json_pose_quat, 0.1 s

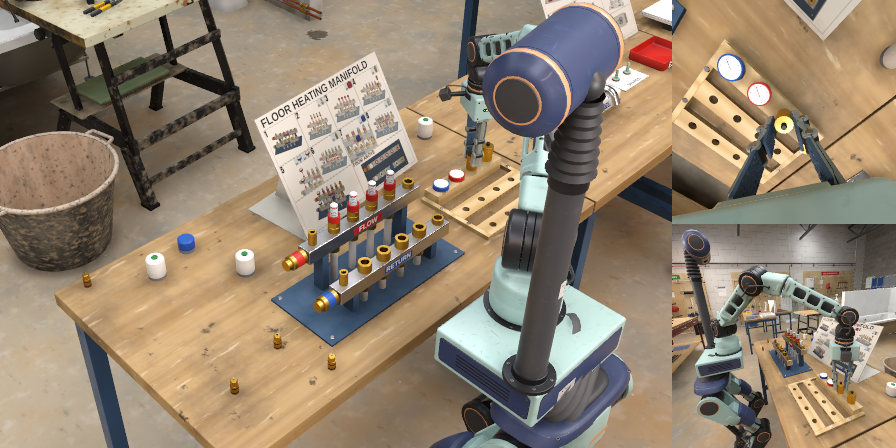R 478 -412 75, 0 0 -100, 87 -49 0, 28. Base. Camera -569 1048 1253, 57 -54 -62, -69 -72 0
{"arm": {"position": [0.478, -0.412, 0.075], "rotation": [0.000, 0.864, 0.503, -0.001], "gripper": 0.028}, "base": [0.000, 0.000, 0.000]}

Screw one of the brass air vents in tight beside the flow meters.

{"arm": {"position": [0.478, -0.412, 0.084], "gripper": 0.000}}
